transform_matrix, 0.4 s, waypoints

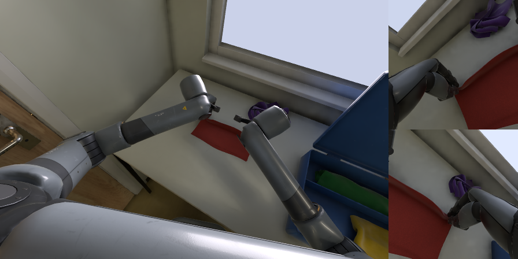R 502 -160 833, -10 4 -99, 93 -34 -11, 0, tips 16 38 124, 24 51 125, 6 51 125, -13 47 121. L 575 39 834, -11 4 -99, -93 35 11, 0, tips 17 -39 123, 24 -51 124, 6 -49 124, -13 -48 121. Base. Head 10 56. Camera 120 12 1395, 55 10 -83, 17 -99 0
right matrix: 0.346 0.933 -0.098 0.502 0.938 -0.343 0.041 -0.160 0.005 -0.106 -0.994 0.833; gripper: 0.000; thumb: 0.016 0.038 0.124; index: 0.024 0.051 0.125; middle: 0.006 0.051 0.125; ring: -0.013 0.047 0.121
left matrix: -0.349 -0.931 -0.108 0.575 -0.937 0.347 0.041 0.039 0.000 0.115 -0.993 0.834; gripper: 0.000; thumb: 0.017 -0.039 0.123; index: 0.024 -0.051 0.124; middle: 0.006 -0.049 0.124; ring: -0.013 -0.048 0.121
base: 0.000 0.000 0.000
head: 0.173 0.978

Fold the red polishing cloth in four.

right matrix: 0.346 0.932 -0.108 0.509 0.938 -0.343 0.048 -0.163 0.008 -0.118 -0.993 0.827; thumb: 0.020 0.065 0.111; index: 0.023 0.034 0.118; middle: 0.006 0.043 0.120
left matrix: -0.349 -0.931 -0.107 0.584 -0.937 0.347 0.039 0.036 0.001 0.113 -0.994 0.830; thumb: 0.020 -0.064 0.112; index: 0.023 -0.037 0.118; middle: 0.006 -0.041 0.120
head: 0.165 0.982
